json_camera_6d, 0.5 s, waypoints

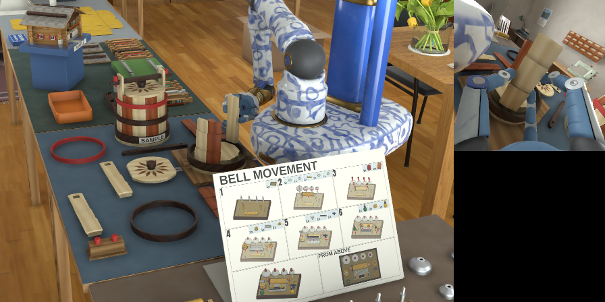R 13 -102 1944, -45 39 -81, -89 -23 38, 40, tips 0 -34 147, 20 16 144, -19 16 144. Base. Camera 899, 4 -90 -44
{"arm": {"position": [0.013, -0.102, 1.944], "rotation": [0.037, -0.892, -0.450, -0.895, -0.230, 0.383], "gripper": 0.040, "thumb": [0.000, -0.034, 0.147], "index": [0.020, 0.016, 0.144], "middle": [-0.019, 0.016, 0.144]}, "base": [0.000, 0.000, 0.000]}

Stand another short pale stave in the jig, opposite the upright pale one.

{"arm": {"position": [0.012, -0.079, 1.954], "rotation": [0.036, -0.892, -0.451, -0.896, -0.228, 0.380], "gripper": 0.025, "thumb": [0.000, -0.022, 0.143], "index": [0.015, 0.009, 0.142], "middle": [-0.016, 0.009, 0.141]}, "base": [0.000, 0.000, 0.000]}
